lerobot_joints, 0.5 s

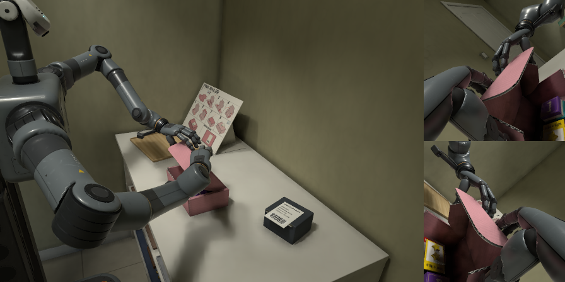R joints 27 81 -57 118 20 16 33, 534 -128 160, 44 49 -75, 27 73 63, 88, tips 16 -6 124, 28 99 125, 6 98 124, -17 98 121. L joints 88 72 -109 127 120 24 -43, 533 28 159, 44 -48 -76, -30 72 -63, 87, tips 17 5 123, 28 -99 125, 6 -98 125, -17 -99 121. Torso joints 633. Base. Camera 180 -947 681, 39 82 -42, 91 -42 3
{"right_j1.pos": 27.0, "right_j2.pos": 80.7, "right_j3.pos": -57.3, "right_j4.pos": 118.2, "right_j5.pos": 19.7, "right_j6.pos": 15.6, "right_j7.pos": 33.2, "right_grip.pos": 92, "right_thumb_x.pos": 16.5, "right_thumb_y.pos": -5.9, "right_thumb_z.pos": 123.7, "right_index_x.pos": 28.4, "right_index_y.pos": 99.4, "right_index_z.pos": 124.8, "right_middle_x.pos": 5.6, "right_middle_y.pos": 98.3, "right_middle_z.pos": 124.4, "right_ring_x.pos": -17.2, "right_ring_y.pos": 98.3, "right_ring_z.pos": 121.1, "left_j1.pos": 87.5, "left_j2.pos": 72.3, "left_j3.pos": -109.2, "left_j4.pos": 127.3, "left_j5.pos": 119.9, "left_j6.pos": 23.6, "left_j7.pos": -42.9, "left_grip.pos": 91, "left_thumb_x.pos": 16.6, "left_thumb_y.pos": 5.2, "left_thumb_z.pos": 123.5, "left_index_x.pos": 28.3, "left_index_y.pos": -98.6, "left_index_z.pos": 124.7, "left_middle_x.pos": 5.6, "left_middle_y.pos": -98.3, "left_middle_z.pos": 124.8, "left_ring_x.pos": -17.2, "left_ring_y.pos": -98.5, "left_ring_z.pos": 121.2, "t1.pos": 632.6, "forward.pos": 0.0, "left.pos": 0.0, "turn_left.pos": 0.0}

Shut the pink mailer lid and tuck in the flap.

{"right_j1.pos": 32.9, "right_j2.pos": 80.0, "right_j3.pos": -67.2, "right_j4.pos": 111.9, "right_j5.pos": 14.4, "right_j6.pos": 27.2, "right_j7.pos": 34.5, "right_grip.pos": 89, "right_thumb_x.pos": 18.1, "right_thumb_y.pos": -3.4, "right_thumb_z.pos": 124.0, "right_index_x.pos": 28.0, "right_index_y.pos": 98.0, "right_index_z.pos": 125.0, "right_middle_x.pos": 5.6, "right_middle_y.pos": 98.3, "right_middle_z.pos": 124.4, "right_ring_x.pos": -17.0, "right_ring_y.pos": 98.6, "right_ring_z.pos": 121.0, "left_j1.pos": 77.2, "left_j2.pos": 72.1, "left_j3.pos": -107.4, "left_j4.pos": 124.0, "left_j5.pos": 88.0, "left_j6.pos": 23.0, "left_j7.pos": -22.9, "left_grip.pos": 90, "left_thumb_x.pos": 17.0, "left_thumb_y.pos": 4.3, "left_thumb_z.pos": 123.9, "left_index_x.pos": 28.0, "left_index_y.pos": -97.7, "left_index_z.pos": 124.6, "left_middle_x.pos": 5.6, "left_middle_y.pos": -98.4, "left_middle_z.pos": 124.8, "left_ring_x.pos": -16.8, "left_ring_y.pos": -98.7, "left_ring_z.pos": 121.1, "t1.pos": 632.4, "forward.pos": 0.1, "left.pos": 0.0, "turn_left.pos": 0.0}
